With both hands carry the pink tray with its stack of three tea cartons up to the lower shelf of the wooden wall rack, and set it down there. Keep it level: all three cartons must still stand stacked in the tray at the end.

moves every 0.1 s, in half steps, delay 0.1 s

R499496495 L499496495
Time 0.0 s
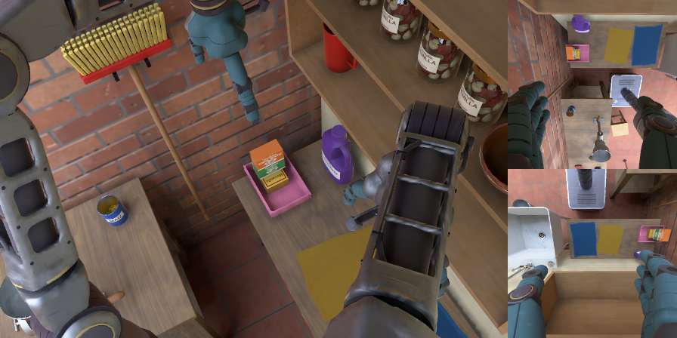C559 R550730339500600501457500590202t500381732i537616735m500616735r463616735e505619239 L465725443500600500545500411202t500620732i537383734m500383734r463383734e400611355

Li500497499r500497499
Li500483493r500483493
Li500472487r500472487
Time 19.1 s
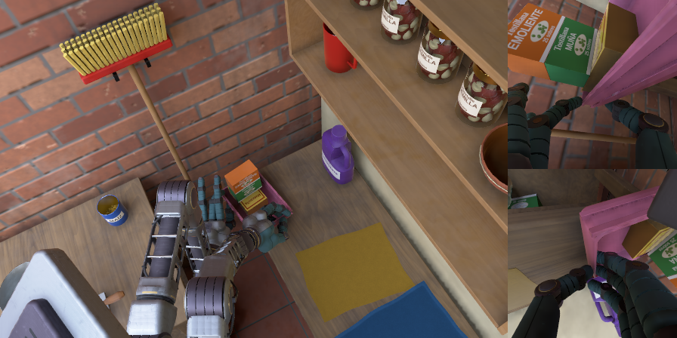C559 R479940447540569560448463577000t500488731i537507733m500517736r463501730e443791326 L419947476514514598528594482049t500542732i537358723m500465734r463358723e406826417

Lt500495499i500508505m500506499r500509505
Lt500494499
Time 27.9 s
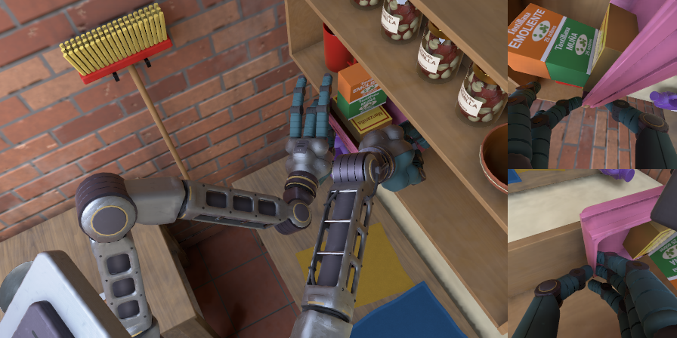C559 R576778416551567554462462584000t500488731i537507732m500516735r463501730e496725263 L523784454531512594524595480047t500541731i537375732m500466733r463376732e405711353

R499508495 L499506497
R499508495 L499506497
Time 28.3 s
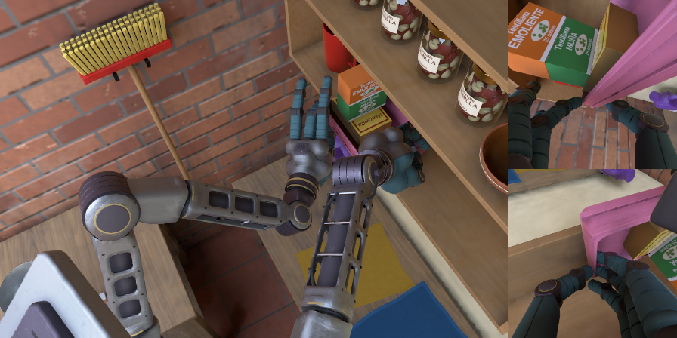C559 R576780416551567554461461584000t500488731i537507732m500516735r463501730e496724263 L523786455531511594525595480047t500541731i537375732m500466733r463376732e406711355

R499494497 L499492497498500499500
hold
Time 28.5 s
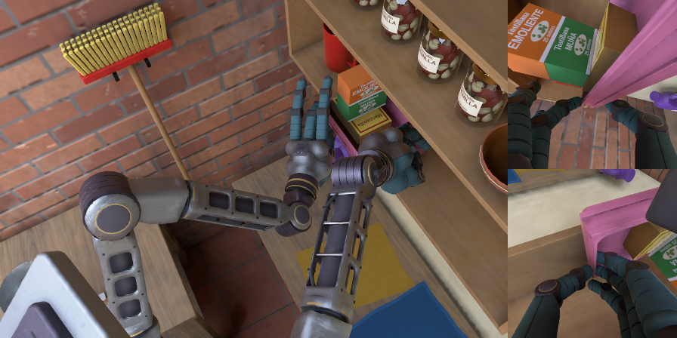C559 R576780416551567554462461584000t500488731i537507732m500516735r463501730e496724263 L523786454531511595524595481047t500541731i537375732m500466733r463376732e406712355

hold
hold
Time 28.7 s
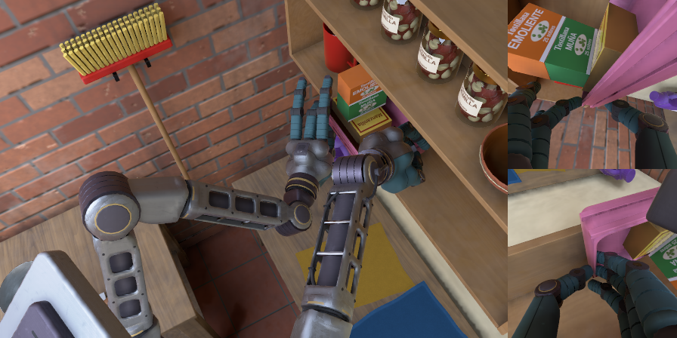C559 R576780416551567554462461584000t500488731i537507732m500516735r463501730e496725263 L523786455531511594524595481047t500541731i537375732m500466733r463376732e406711355

hold
R499492495 L498496496498500496500t500482495i500501500m500524492
R499490495 Lt500494499i500501500m500508498
R498488496 Lt500501500i500499500m500499500
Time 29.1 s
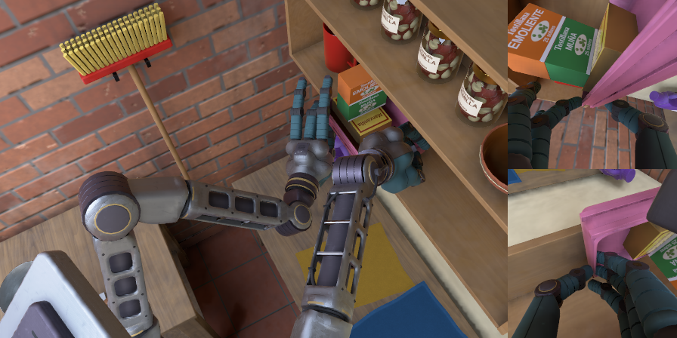C559 R576780416551567554462462584000t500488731i537507732m500516735r463501730e496725263 L523786454531512594524595480047t500541732i537375732m500466733r463376732e406711355

R498488496 Lt500501500i500499500m500499500
Lt500502500m500499500
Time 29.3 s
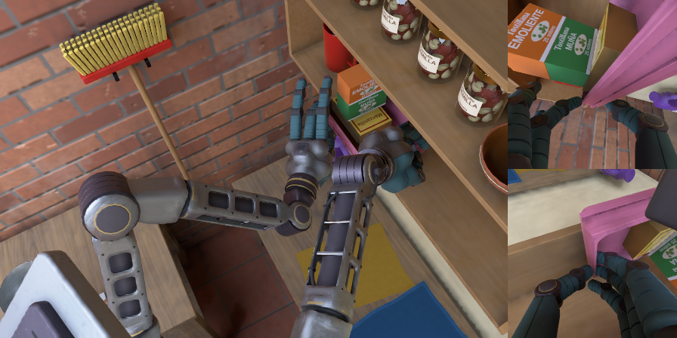C559 R576779416551567554461462584000t500488731i537507732m500516735r463501730e496725263 L523786454531512594525595480050t500542732i537375732m500464734r463376732e406711354

R499492495 L494496494t500502500m500499500
L485496491t500506500i500493497m500493500r500493497
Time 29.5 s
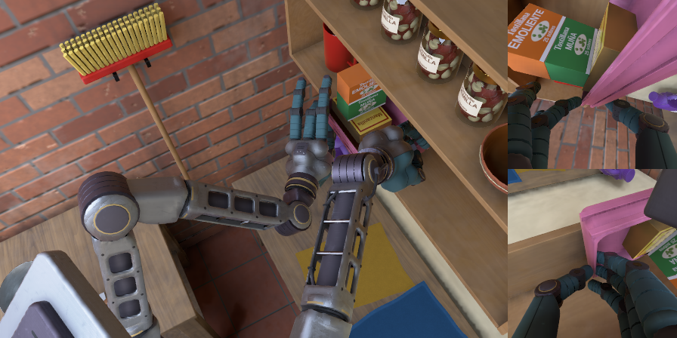C559 R576779416551567554461462584000t500488731i537507732m500516735r463501730e496725263 L523786454531512594525595480052t500543732i537375732m500463734r463376732e406711354

L476498486t500508500i500478488m500489500r500477488
R498494496 L476504481t500505500i500473484m500492501r500473485
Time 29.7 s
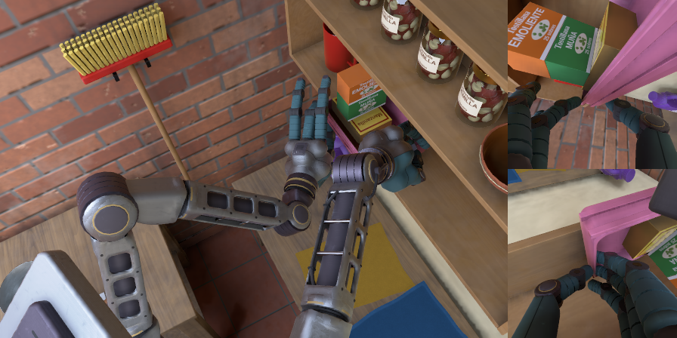C559 R577778416551567554461462584000t500488731i537507732m500516735r463501730e496725263 L522786454531512594526594480056t500545732i537373732m500461734r463374731e405711354

L480514479t500501500i500475483r500476485
L489526484i500484488r500484487
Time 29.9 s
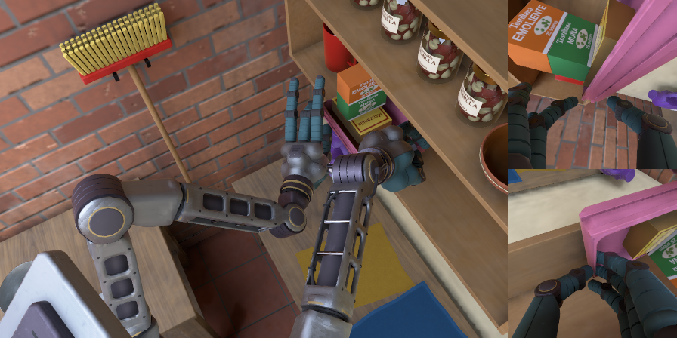C559 R576778416551567554461462584000t500488731i537506732m500516735r463501730e496725263 L519787453531512594526594480068t500550732i537355722m500454734r463355721e403710352

L499534490i500490491r500491492
L506528497i500495495
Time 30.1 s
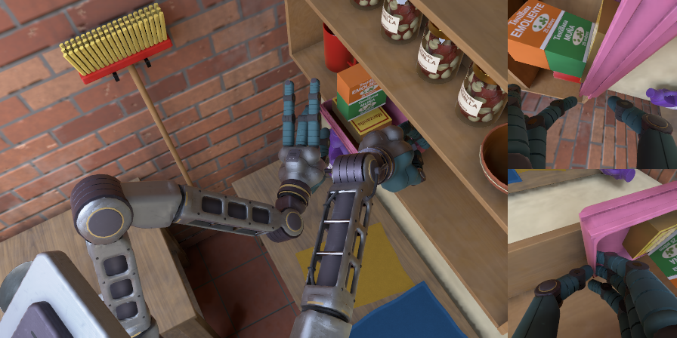C559 R576778416551567554461462584000t500488731i537506732m500516735r463501730e496725263 L518789451531512594526594480068t500550732i537342712m500453735r463344714e404710353

R499494497 L512516503i500497497r500496497
R505494499 L519502507i500497498r500496496
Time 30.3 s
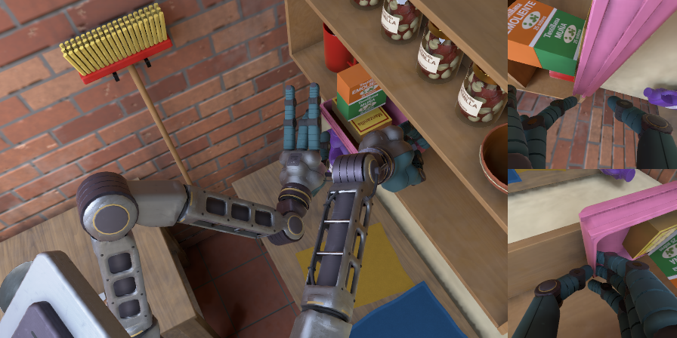C559 R577778416551567554461462584000t500488731i537506732m500516735r463501730e496725263 L518793451531512594526594480068t500549732i537339709m500453735r463344714e406712355

R512494503 L523496509r500494494
R524496507 L529496510r500494494
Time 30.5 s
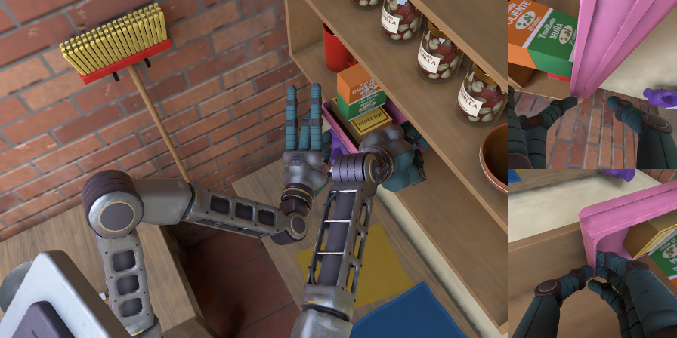C559 R577778417551567554461462584000t500488731i537506732m500516735r463501730e496725264 L520794452531512594526594480068t500549732i537336707m500453735r463342712e408713356

R531496511 L532494512r500495496
R532496512 L532496512
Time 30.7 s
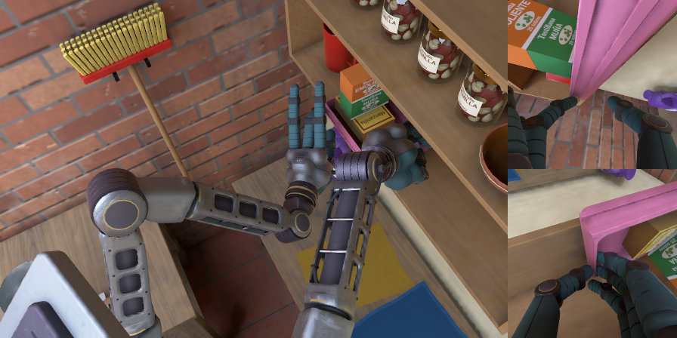C559 R579778417551567554461462584000t500488731i537506732m500516735r463501730e497727265 L523794453530512594526594480068t500549732i537335706m500453735r463338708e410714358

R528496512 L531494511m500501499
R521494508 L521496508
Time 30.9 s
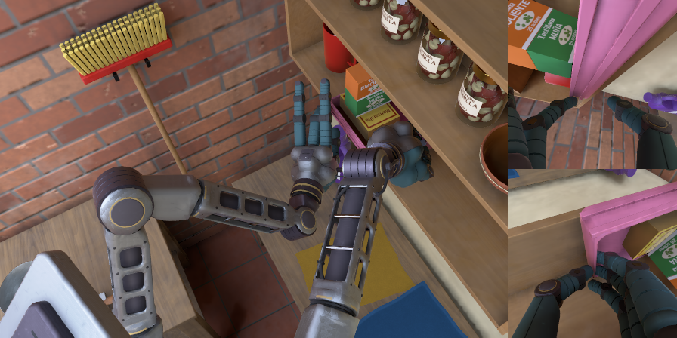C559 R583778419551567554462462584000t500488731i537507732m500516735r463501730e499730268 L526794455530512594526594480068t500549732i537336706m500453735r463335706e412715359

R514492504 L514496504
R505494499 L507494500
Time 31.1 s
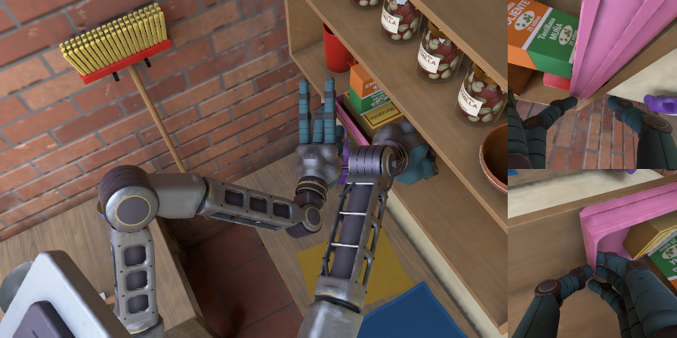C559 R585779421551567554462462584000t500488731i537507732m500516735r463501730e500732270 L529794456530512595526594480068t500549732i537336706m500453734r463335706e414716360

hold
R498494496
